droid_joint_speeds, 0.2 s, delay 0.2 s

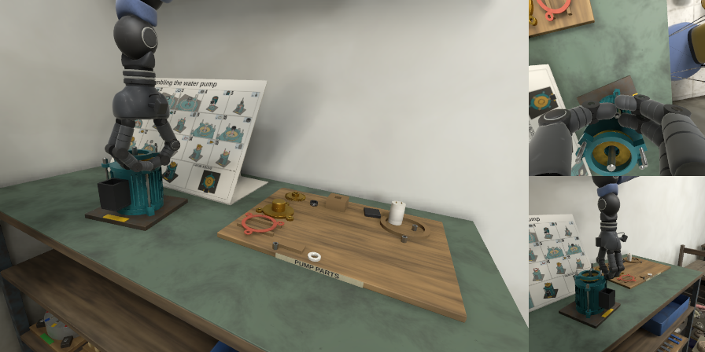R joints 87 34 -110 113 -71 -11 18, 637 -125 127, 0 0 -100, -86 50 0, 0, tips 0 -12 158, 15 6 157, -15 13 160. Torso joints 884. Base. Camera 141 -498 303, 93 20 -30, 22 -97 4

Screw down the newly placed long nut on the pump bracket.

[0.04, -0.01, -0.03, 0.01, 0.02, 0.02, 0.10, 0.99, 0.000, -0.026, 0.011, 0.000, 0.010, 0.003, 0.000, 0.025, 0.008, -0.006, 0.000, 0.000, 0.00]
